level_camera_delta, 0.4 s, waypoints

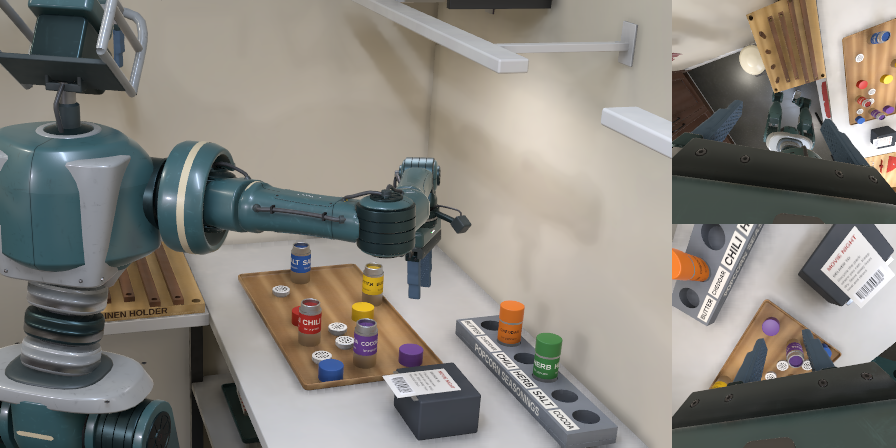R 181 750 1717, 7 100 -3, -38 0 -92, 50. L -461 416 1991, 0 100 0, 97 0 -23, 110. Base. Camera 933, 1 35 94, 100 -4 0

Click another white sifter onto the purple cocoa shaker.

R405520519501503504500 L500500500 B500500500
